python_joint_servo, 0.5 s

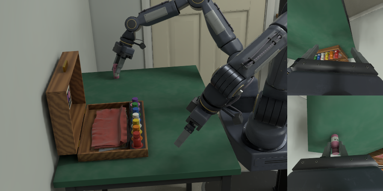R joints 20 30 9 76 -5 48 -44, 610 -328 43, 42 23 -88, -48 87 0, 25. L joints 64 -12 29 112 22 57 -80, 374 349 110, 45 -27 -85, 52 85 1, 110. Torso joints 317. Base. Camera 508 1302 734, -1 -89 -46, -100 4 -6
right.servo_j([0.351, 0.529, 0.162, 1.335, -0.092, 0.839, -0.768])
right.gripper.move(0.025)
left.servo_j([1.121, -0.212, 0.500, 1.950, 0.390, 0.994, -1.391])
left.gripper.move(0.110)
torso.move(0.317)
base.move(0.000, 0.000, 0.000)

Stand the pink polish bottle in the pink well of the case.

right.servo_j([0.341, 0.518, 0.161, 1.310, -0.094, 0.876, -0.760])
right.gripper.move(0.021)
